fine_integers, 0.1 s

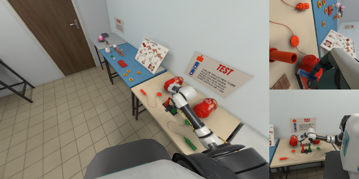R 465 -440 122, 31 -58 -75, 85 53 -6, 2, tips 15 35 124, 16 59 125, 7 45 63, -10 43 56, -22 41 51. Base. Camera 74 -22 691, 64 -14 -76, -21 -98 0
46528,-43962,12168,11878,21906,-5227,223,1533,3492,12416,1571,5892,12511,658,4538,6299,-1029,4308,5562,-2191,4135,5097,0,0,0

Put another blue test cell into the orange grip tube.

44831,-41017,14583,10647,20212,-5550,46,1626,4522,12014,1756,4881,12143,653,4472,6344,-1070,4372,5535,-2153,4131,5092,-4,0,0
